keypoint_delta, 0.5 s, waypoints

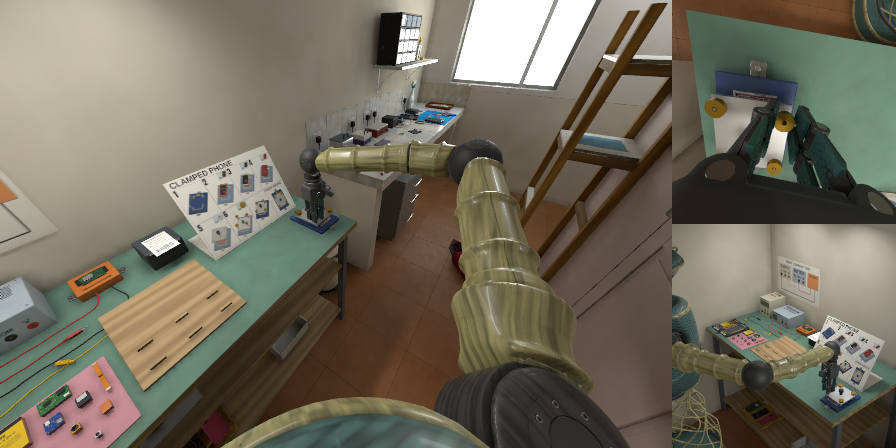R -83 561 763, 0 100 0, -68 0 -73, 22. Base. Camera 634, 0 62 78, 100 0 0

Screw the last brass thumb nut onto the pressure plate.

R499503505494501492507501506 B500500500
